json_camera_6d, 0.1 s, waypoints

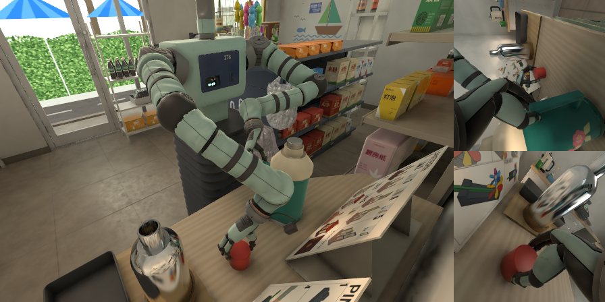R 34 264 552, 4 85 52, -95 20 -25, 52, tips 12 8 104, 18 72 105, 3 73 105. L 121 43 683, 58 81 -2, 62 -43 65, 12, tips 12 -26 104, 18 -50 106, 4 -51 105. Base. Camera 559, -4 -85 -53
{"right": {"position": [0.034, 0.264, 0.552], "rotation": [0.314, 0.485, -0.816, -0.949, 0.197, -0.248], "gripper": 0.052, "thumb": [0.012, 0.008, 0.104], "index": [0.018, 0.072, 0.105], "middle": [0.003, 0.073, 0.105]}, "left": {"position": [0.121, 0.043, 0.683], "rotation": [-0.523, 0.392, 0.757, 0.623, -0.430, 0.653], "gripper": 0.012, "thumb": [0.012, -0.026, 0.104], "index": [0.018, -0.050, 0.106], "middle": [0.004, -0.051, 0.105]}, "base": [0.000, 0.000, 0.000]}

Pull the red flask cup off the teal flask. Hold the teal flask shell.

{"right": {"position": [0.035, 0.265, 0.552], "rotation": [0.329, 0.489, -0.808, -0.944, 0.205, -0.260], "gripper": 0.056, "thumb": [0.012, 0.005, 0.104], "index": [0.018, 0.075, 0.105], "middle": [0.003, 0.074, 0.105]}, "left": {"position": [0.121, 0.043, 0.683], "rotation": [-0.523, 0.392, 0.757, 0.623, -0.431, 0.653], "gripper": 0.000, "thumb": [0.019, -0.064, 0.082], "index": [0.016, -0.022, 0.091], "middle": [0.004, -0.037, 0.098]}, "base": [0.000, 0.001, 0.000]}
